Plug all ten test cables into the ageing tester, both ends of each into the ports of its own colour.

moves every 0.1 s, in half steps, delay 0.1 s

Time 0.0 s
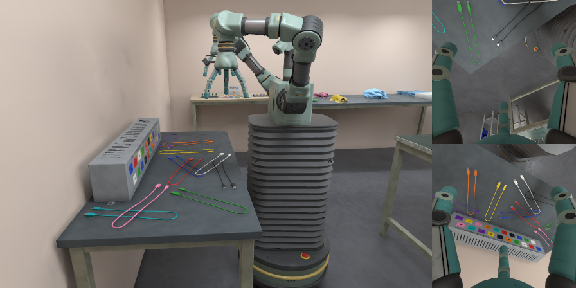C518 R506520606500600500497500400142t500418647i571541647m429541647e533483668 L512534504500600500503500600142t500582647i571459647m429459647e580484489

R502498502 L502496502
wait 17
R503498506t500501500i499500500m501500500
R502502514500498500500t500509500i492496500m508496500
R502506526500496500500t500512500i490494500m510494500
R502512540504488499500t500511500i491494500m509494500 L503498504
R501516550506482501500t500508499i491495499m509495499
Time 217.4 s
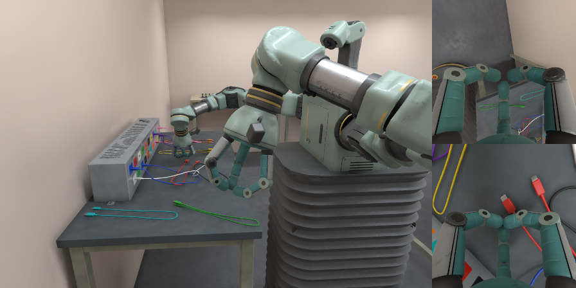C518 R461615559498589545511545411004t500488631i508504630m491505630e522546568 L509558353465593485415462464013t500514632i512493632m488493633e580528320

R495496493519534507500
R497496496513524504500
R500498498506512503500
hold
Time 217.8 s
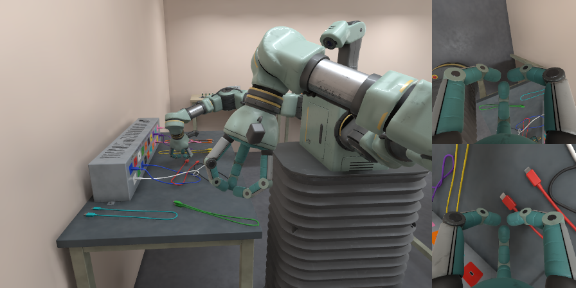C518 R460615558504585553494553416012t500486632i512507633m488507633e517546561 L509558353465593486415462464013t500514632i512493632m488493633e580528320

hold
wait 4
R502500500
hold
hold
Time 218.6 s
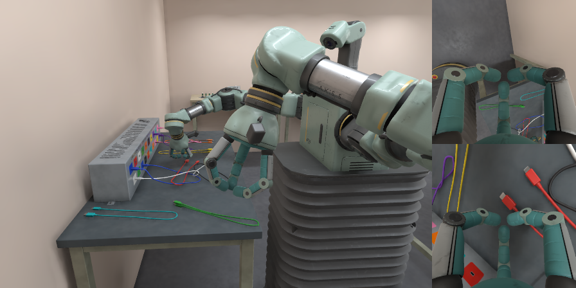C518 R460615558504584553493554416012t500486632i512507633m488507633e517546560 L509558353465593486415462464013t500514632i512493632m488493633e580529320

R502498502
hold
R504498501500502500500
R511502505500508500500
R517506508500516500500
R520510511500522500500
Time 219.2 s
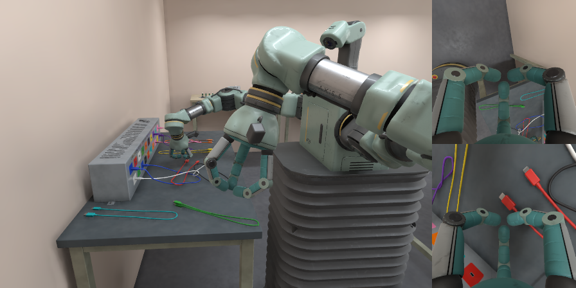C518 R460616558505584553492554416012t500486632i512507633m488507633e517547560 L509558353465593486415462464013t500514632i512493632m488493633e580529320

R520512511500522500500
R515516508500516500500
R508520503
R504522501
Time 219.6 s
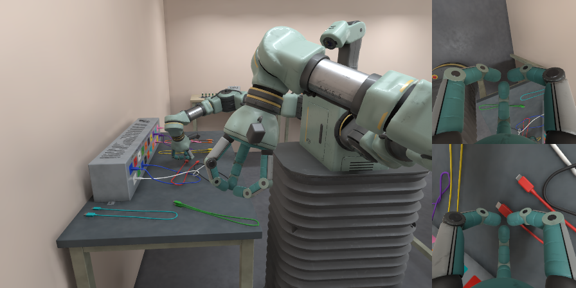C518 R463619560512584552482554418012t500486632i512507633m488507633e517549560 L509558353465593486415462464013t500514632i512493632m488493633e580529320

R502522500
R502520502
R502518502t500504500i496498500m504498500
R502512500t500505500m504497500
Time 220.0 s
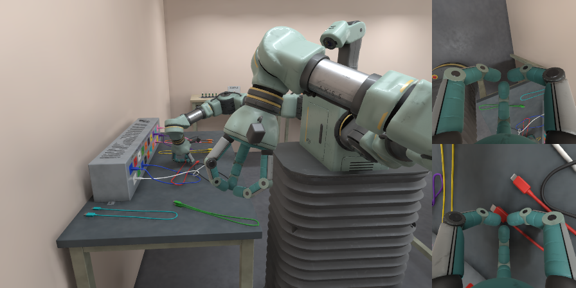C518 R463622560512584552481554418012t500486632i512507633m488507633e516551560 L509558353465593486415462464013t500514632i512493632m488493633e580529320

R502508500i495498500m505497500
R502506500t500505500i495498500m505498500
R502506500t500504500i495498500m505498500
R502506500t500499500m501501499
